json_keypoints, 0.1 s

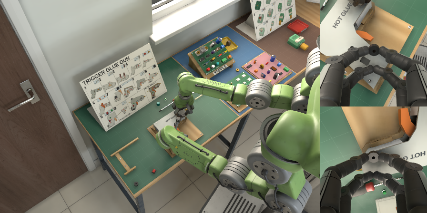R 538 -81 811, 6 -3 -100, 54 84 0, 14, tips 18 -15 146, 18 15 146, -18 5 143, -18 -7 143. L 472 57 815, 14 -51 -85, -97 -25 -1, 13, tips 18 15 146, 18 -14 146, -18 -6 142, -18 6 142. Base. Camera 122 643 2009, 36 -46 -81, -80 -61 0
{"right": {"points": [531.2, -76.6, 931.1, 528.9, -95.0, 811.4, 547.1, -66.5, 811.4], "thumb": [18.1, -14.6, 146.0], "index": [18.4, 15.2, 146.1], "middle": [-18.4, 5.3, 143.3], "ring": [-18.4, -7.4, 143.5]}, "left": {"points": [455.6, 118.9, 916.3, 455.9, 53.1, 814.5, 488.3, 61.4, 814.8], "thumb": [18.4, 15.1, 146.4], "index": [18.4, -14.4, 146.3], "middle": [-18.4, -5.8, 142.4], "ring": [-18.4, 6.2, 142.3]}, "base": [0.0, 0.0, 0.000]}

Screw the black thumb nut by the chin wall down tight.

{"right": {"points": [528.5, -79.8, 931.5, 523.4, -91.5, 811.8, 541.1, -82.1, 811.8], "thumb": [18.2, -6.6, 142.7], "index": [18.4, 2.6, 141.5], "middle": [-18.4, 0.8, 141.5], "ring": [-18.4, -2.8, 141.7]}, "left": {"points": [454.6, 118.9, 912.6, 461.0, 54.6, 811.0, 480.3, 59.6, 811.1], "thumb": [18.4, 5.1, 142.0], "index": [16.9, -1.1, 141.0], "middle": [-18.4, -1.8, 141.4], "ring": [-18.4, 1.3, 140.8]}, "base": [0.1, 0.0, 0.000]}
